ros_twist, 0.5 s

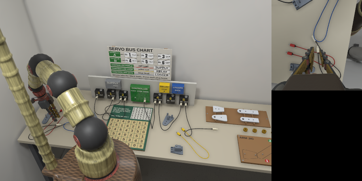R 464 530 76, 5 -18 -98, -97 -26 0, 21. Base. Camera -543 -373 1264, 74 24 -63, 27 -96 -5

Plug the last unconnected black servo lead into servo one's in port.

twist: {linear: {x: -0.013, y: 0.020, z: -0.027}, angular: {x: 0.00, y: 0.00, z: -0.01}}
gripper: {position: 0.021}
cmd_vel: {linear: {x: 0.000, y: 0.000}, angular: {z: 0.000}}
